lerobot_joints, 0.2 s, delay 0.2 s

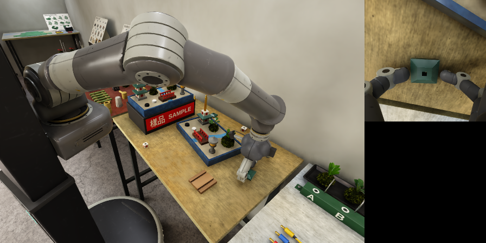R joints 91 67 49 84 -75 65 -35, 376 -541 14, 0 0 -100, 99 -14 0, 52, tips 0 -39 161, 30 122 159, 0 36 163, -30 124 157. Torso joints 783. Base. Camera -175 -585 581, 70 44 -56, 54 -84 0
{"j1.pos": 90.5, "j2.pos": 67.0, "j3.pos": 48.7, "j4.pos": 84.4, "j5.pos": -74.5, "j6.pos": 65.0, "j7.pos": -35.3, "grip.pos": 34, "thumb_x.pos": 0.0, "thumb_y.pos": -38.9, "thumb_z.pos": 160.7, "index_x.pos": 30.3, "index_y.pos": 122.4, "index_z.pos": 159.1, "middle_x.pos": 0.0, "middle_y.pos": 36.2, "middle_z.pos": 163.2, "ring_x.pos": -30.3, "ring_y.pos": 124.3, "ring_z.pos": 157.1, "t1.pos": 783.0, "forward.pos": 0.0, "left.pos": 0.0, "turn_left.pos": 0.0}

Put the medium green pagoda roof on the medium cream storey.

{"j1.pos": 90.4, "j2.pos": 67.3, "j3.pos": 48.4, "j4.pos": 84.4, "j5.pos": -74.6, "j6.pos": 64.5, "j7.pos": -35.0, "grip.pos": 30, "thumb_x.pos": 0.0, "thumb_y.pos": -36.9, "thumb_z.pos": 159.2, "index_x.pos": 30.3, "index_y.pos": 124.4, "index_z.pos": 157.1, "middle_x.pos": 0.0, "middle_y.pos": 30.9, "middle_z.pos": 159.7, "ring_x.pos": -30.3, "ring_y.pos": 123.7, "ring_z.pos": 157.7, "t1.pos": 783.1, "forward.pos": 0.0, "left.pos": 0.0, "turn_left.pos": 0.0}
